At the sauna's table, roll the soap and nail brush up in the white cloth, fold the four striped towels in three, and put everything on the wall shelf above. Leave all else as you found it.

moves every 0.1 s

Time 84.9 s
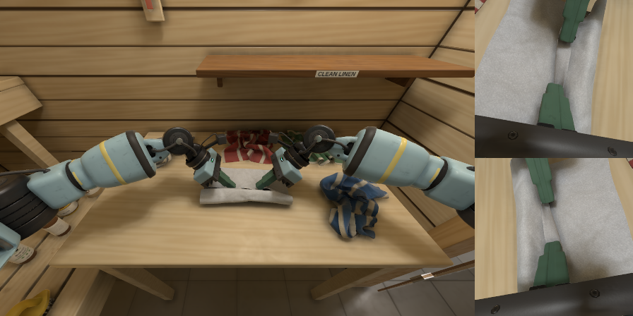C542 R512605325436576490501514599000e605560281 L493606326564576489500486401000e396566285 E500542

R500504501 L500500502
R500503501
L500500501
hold
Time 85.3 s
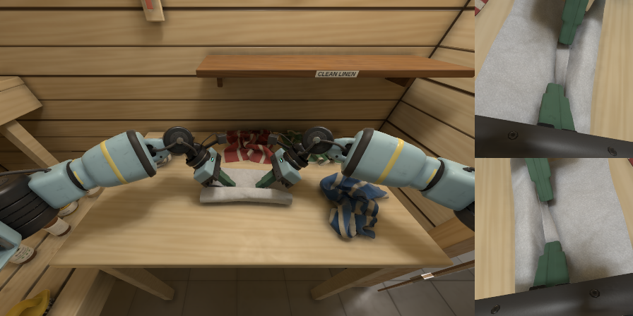C542 R512606326436576489501514599000e605561281 L493606327564576489500486401000e397566285 E500542

hold
hold
R500500504 L500500503
R500499508 L500499506
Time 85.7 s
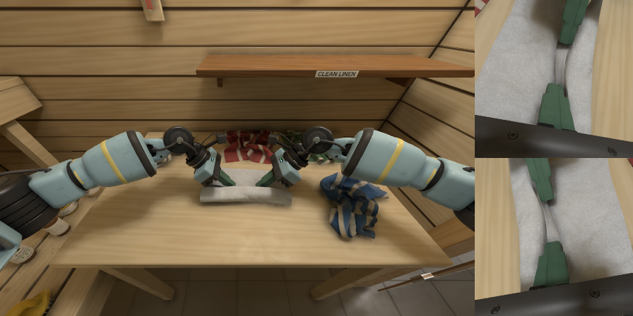C542 R512606326436576490501514599000e605561281 L493606327564576489500486401000e397566285 E500542

R500498510 L500498508
R500496509 L500496508
R500493506 L500493506
R500489503 L500489503
